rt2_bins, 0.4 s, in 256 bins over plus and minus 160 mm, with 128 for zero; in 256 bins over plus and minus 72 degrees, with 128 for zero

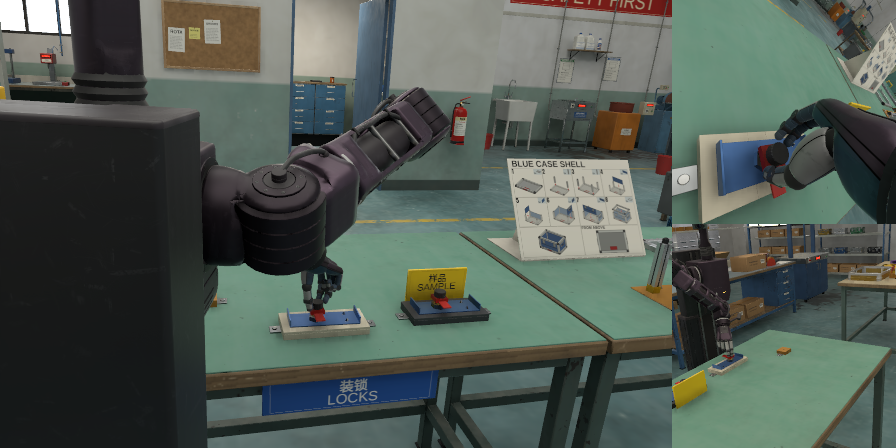R 469 -187 59, -1 -1 -100, 87 -49 -1, 32, tips 13 17 105, 20 61 105, 5 62 105, -8 34 52, -18 33 49. Base. Camera -447 -227 504, 95 1 -30, 3 -100 5

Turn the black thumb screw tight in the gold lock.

0 127 128 128 128 129 210 154 128 128 128 127 129 128 128 128 128 128 128 130 128 128 128 128 128 128
